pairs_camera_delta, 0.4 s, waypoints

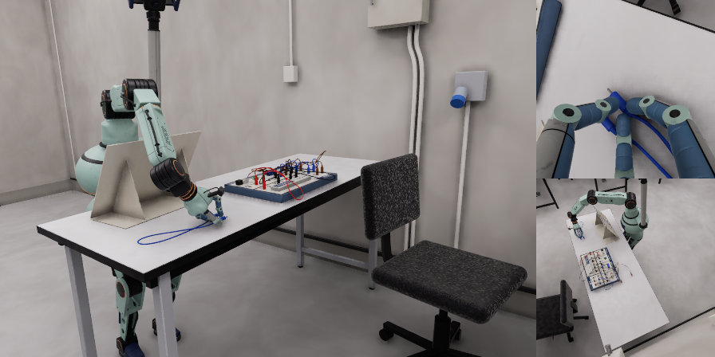R -166 129 1256, 46 56 69, -44 82 -38, 11, tips 0 -17 146, 11 4 145, -11 4 145. Base. Camera 1174, -3 -97 -23

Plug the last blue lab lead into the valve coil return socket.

position x=+0 y=+2 z=+1 rotation rx=+0.1 ry=-0.1 rz=+0.1 grip=-11 thumb thumb_x=+0 thumb_y=-1 thumb_z=+0 index index_x=-12 index_y=-3 index_z=-7 middle middle_x=+12 middle_y=-3 middle_z=-8 | base forward=+0 left=+0 turn_left=+0.0
